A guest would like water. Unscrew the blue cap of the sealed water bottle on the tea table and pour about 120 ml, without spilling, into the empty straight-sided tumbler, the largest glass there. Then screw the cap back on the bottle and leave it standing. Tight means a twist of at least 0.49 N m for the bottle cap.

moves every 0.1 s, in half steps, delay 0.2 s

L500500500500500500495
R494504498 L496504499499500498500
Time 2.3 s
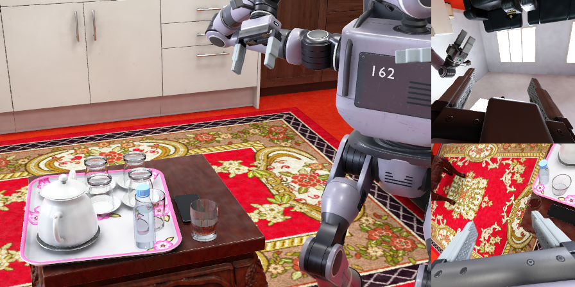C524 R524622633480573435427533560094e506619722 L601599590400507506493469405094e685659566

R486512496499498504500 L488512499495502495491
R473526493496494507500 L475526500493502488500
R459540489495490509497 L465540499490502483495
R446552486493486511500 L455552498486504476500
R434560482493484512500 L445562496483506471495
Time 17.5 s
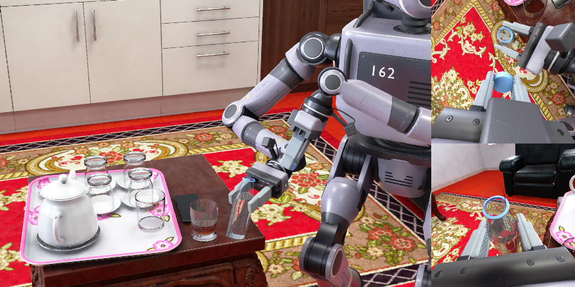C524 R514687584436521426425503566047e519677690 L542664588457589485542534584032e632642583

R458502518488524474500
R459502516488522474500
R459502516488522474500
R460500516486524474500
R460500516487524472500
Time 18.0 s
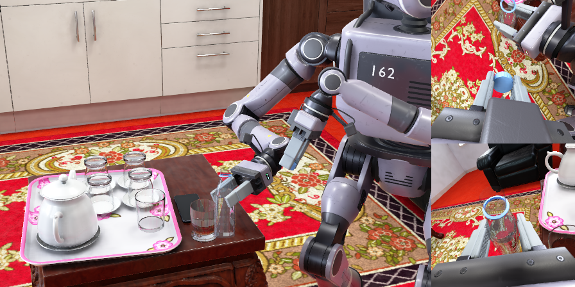C524 R503688588428531438444527578047e519677691 L542664588457589485542534584032e632642583

R460500516489522472500
R460502518488522474500
R460502518488522474500
R460502516488522474500
R463500515488522474500e504506493
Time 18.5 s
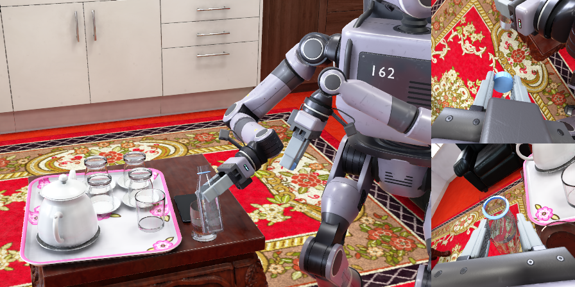C524 R492688592426544449471548583047e520678691 L542664588457589485542534584032e632642583

R462502517488524474500
R462504517489524472500
R463502515488522474500
R463500515486522474500
R463500515486522474500
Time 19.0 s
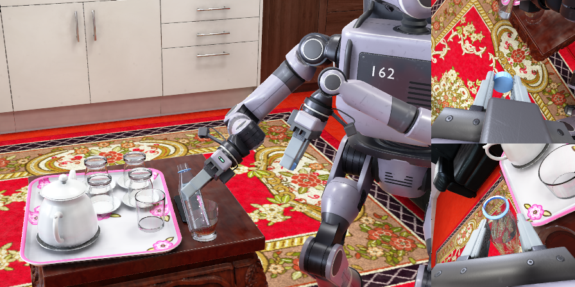C524 R481689597429558459502560580047e520678689 L542664588457589485542534584032e632642583

R463502515489522472500
R465502515489522472500
R465500515488522474500
R469500515490520477500
R474502512491518481500
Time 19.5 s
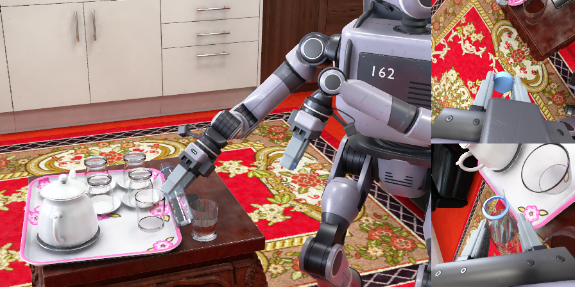C524 R471690600438571465533564570047e519677686 L542664588457589485542534584032e632642583

R481500507493512486500
R488500505496508491500
hold
hold
hold
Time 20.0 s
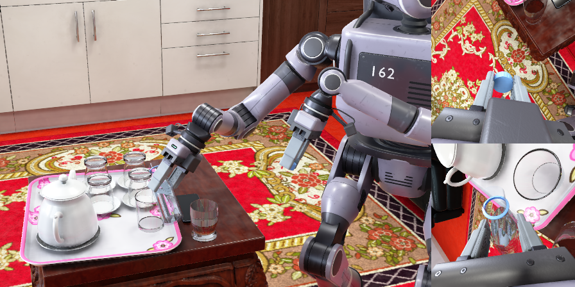C524 R466690603445577468550561561047e519677683 L542664588457589485542534584032e632642583

R497510495493500496500
R494524490487500494500
R496542493483500493500
R501548496483500493500
R502542499483500493500
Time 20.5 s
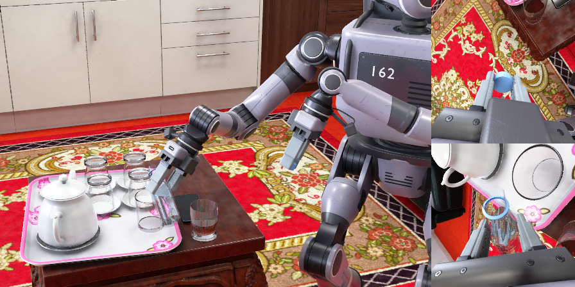C524 R465694601447576463552563557047e521679685 L542664588457589485542534584032e632643583

R503530497485500494500
R501514496485500494500
R501500498487500494500
R501492498487500494500
R502492499487500494500
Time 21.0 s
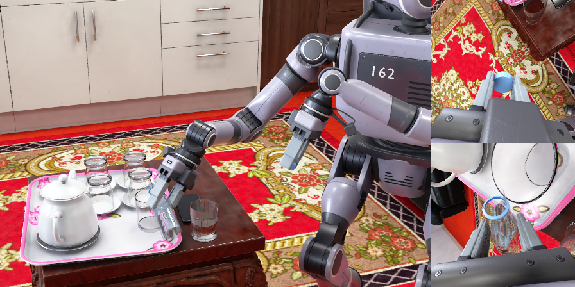C524 R465702600452574453556568548047e524682689 L542664588457589485542534584032e632642583

R501494498487500494500
R501494498489500495500
R500494500489502495500e510508503
R502494501489500495500
R500496500488500497500
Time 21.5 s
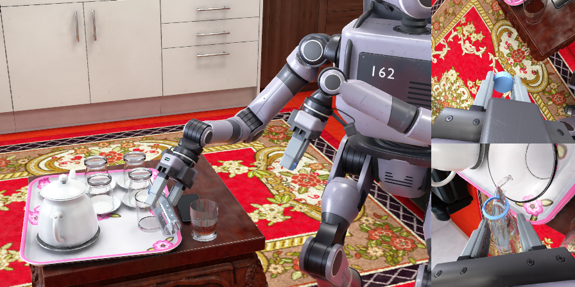C524 R465701600455570445559569541047e526683691 L542664588457589485542534584032e632643583

R501494498488500497500
R502494499491500495500
R500494500493500496500
R500496500493500496500
R500494500493500496500
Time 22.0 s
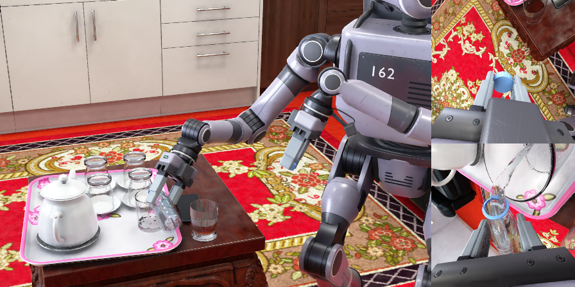C524 R466699600458567438562571534047e527684692 L542664588457589485542534584032e632643583

R500494500492500498500
R500494500492500498500
hold
R500498500496500499500
R500498500
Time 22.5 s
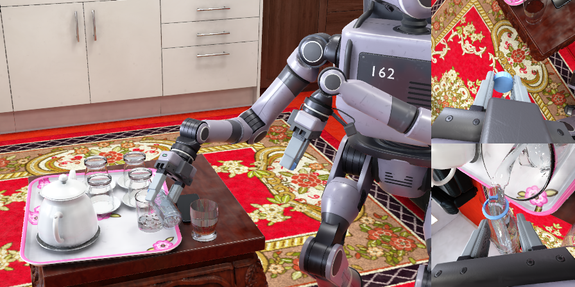C524 R466698600460564434564571530047e528685693 L542664588457589485542534584032e632643583

R500498500500500500504
hold
hold
hold
hold
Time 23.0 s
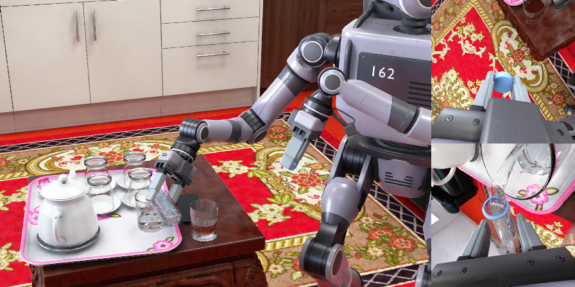C524 R466698600460564434564571529047e528685693 L542664588457589485542534584032e632643583

hold
hold
hold
hold
hold
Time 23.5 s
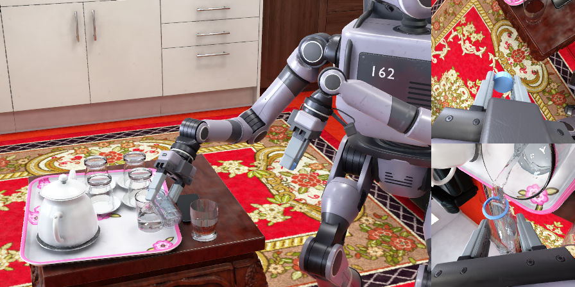C524 R466698600460564434564571529046e528685693 L542664588457589485542534584032e632643583

R499500502
R499506502509500505500
R499512502520500510500
R500512500526500511500
R499510502528500512500
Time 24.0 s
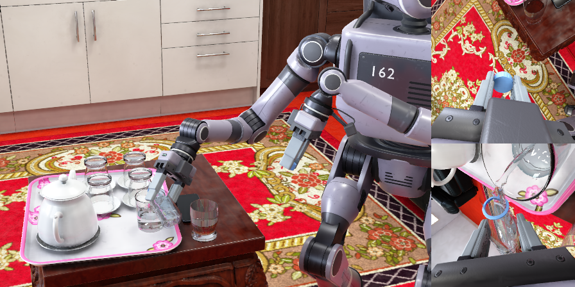C524 R465699600458566437562571533046e527684692 L542664588457589485542534584032e632643583

R501508504528500512500
R499508504524500511500
R499504502515500506500
hold
hold
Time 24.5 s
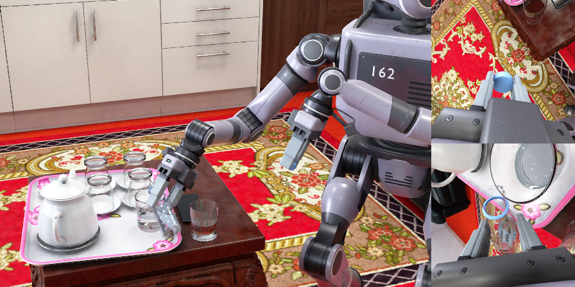C524 R465702601451574454555567549046e524682688 L542664588457589485542534584032e632643583

hold
hold
hold
hold
hold
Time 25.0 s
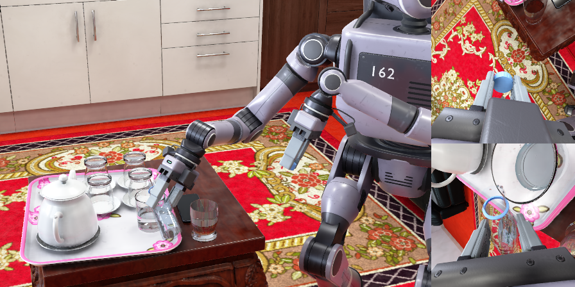C524 R465702601451574455555567550046e524682688 L542664588457589485542534584032e632643583

hold
hold
hold
hold
hold
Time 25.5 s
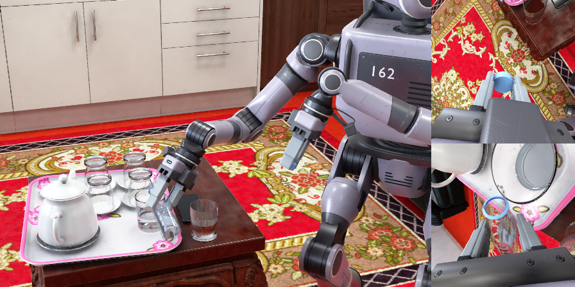C524 R465702601451574455555567550046e524682688 L542664588457589485542534584032e632643583

R501496498489500495500
R501492496478500490500
R501490496472500488500
R501488496474500489500
R502488499477500492500
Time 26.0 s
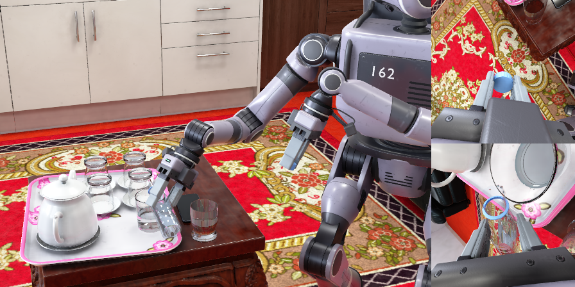C524 R465701600454572447559569543046e525683691 L542664588457589485542534584032e632643583

R501490498481500493500
R500492500485500494500
R500494500489500495500
R500496500
R500498500
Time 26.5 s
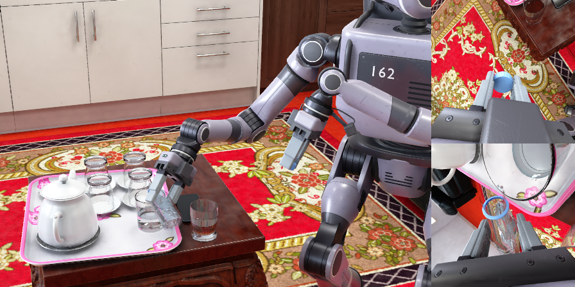C524 R465698600460564435564571530046e527684694 L542664588457589485542534584032e632643583

Re505504495
hold
hold
R499500502
R499506502509500505500
